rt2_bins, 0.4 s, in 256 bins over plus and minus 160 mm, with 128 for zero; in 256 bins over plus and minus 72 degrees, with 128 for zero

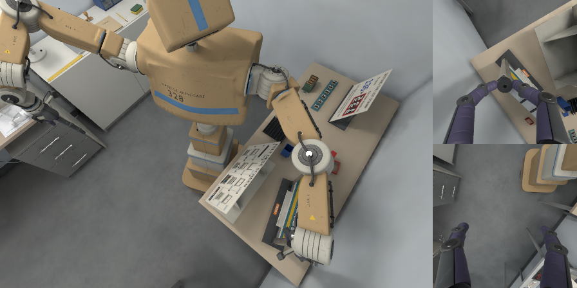R 317 -488 447, 0 0 -100, 0 100 0, 126, tips 0 -74 146, 0 74 147. L 477 487 320, 0 0 -100, -74 -67 0, 23, tips 0 20 146, 0 -19 146. Base. Camera 516 261 1149, -38 -17 -91, -29 96 -5

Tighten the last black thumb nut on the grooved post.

0 128 128 128 128 128 128 0 128 128 128 128 128 128 128 128 129 128 128 128 244 128 114 118 128 148 111 128 128 128
